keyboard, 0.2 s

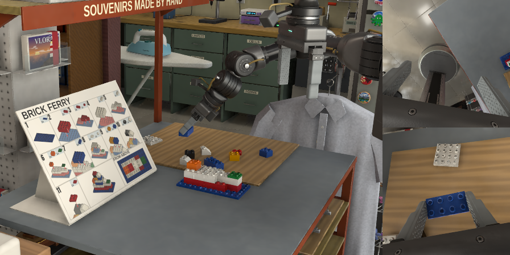R 2 556 1785, -60 78 20, 31 0 95, 62. L 217 241 1077, 0 100 0, -31 0 95, 110. Base. Camera 639, 1 30 95, 100 -3 0

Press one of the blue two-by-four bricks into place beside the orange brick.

R> d8 r3 s44 e1 x13
